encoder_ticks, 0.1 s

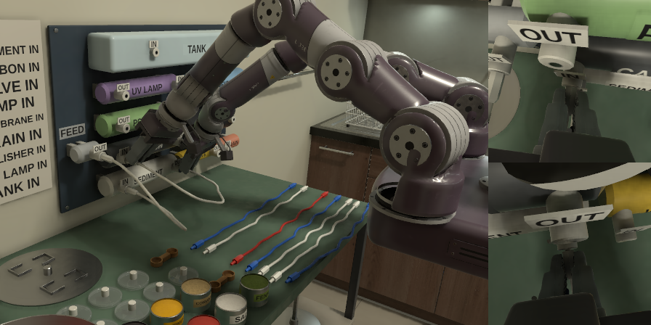R joints -19 72 -10 68 144 -26 -134, 676 -31 973, 51 -9 -85, 1 -99 12, 11. L joints -9 58 -10 87 118 -19 -120, 675 161 1045, 60 20 -78, 2 -97 -24, 11. Torso joints 798. Base. Camera -69 917 1398, 49 -81 -32, -85 -53 6
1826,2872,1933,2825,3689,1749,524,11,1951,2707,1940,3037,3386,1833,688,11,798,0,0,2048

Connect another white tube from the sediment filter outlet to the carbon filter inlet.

1827,2878,1940,2822,3596,1784,609,0,1954,2707,1954,3033,3247,1855,826,0,798,0,0,2048
